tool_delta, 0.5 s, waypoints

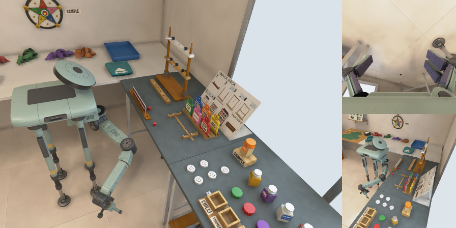R -253 1422 750, 15 94 31, -90 0 44, 120. Base. Camera 1772, 6 62 78, 100 -9 0

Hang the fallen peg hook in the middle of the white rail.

R504500510500500500500 B500500500
